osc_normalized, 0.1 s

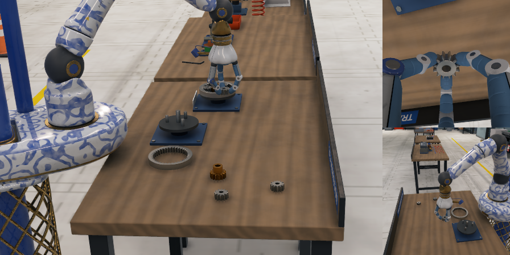R 545 -13 153, 0 0 -100, 94 35 0, 27, tips 0 -22 146, 18 11 146, -19 11 146. Base. Camera -162 -1794 821, 29 88 -38, 94 -34 -6

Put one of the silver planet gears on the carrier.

[-0.068, 0.049, -0.001, -0.002, -0.005, -0.116, 0.82, 0.000, 0.000, 0.000, 0.000, 0.000, 0.000, 0.000, 0.000, 0.000, 0.000, 0.000, 0.000]
